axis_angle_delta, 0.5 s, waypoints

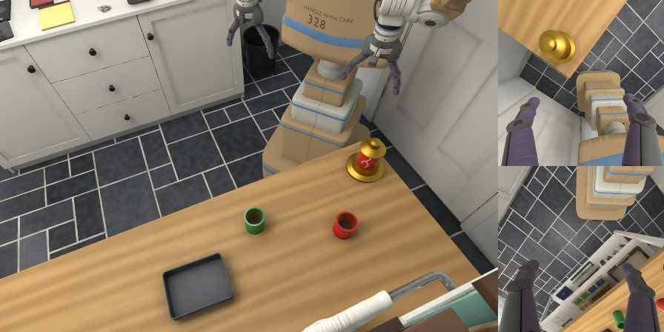R 362 -192 244, 0 0 -100, 0 100 0, 126, tips 0 -74 146, 0 74 147. L 364 187 243, 0 0 -100, 0 -100 0, 126, tips 0 75 146, 0 -74 147. Base. Camera 1120 238 860, -48 -30 -82, -47 88 -5

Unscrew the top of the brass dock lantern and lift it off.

right position: 0.0 0.0 0.0; rotation: -0.30 -0.95 0.05 0.1
left position: 0.0 0.0 0.0
base: 7.6 -6.6 18.2
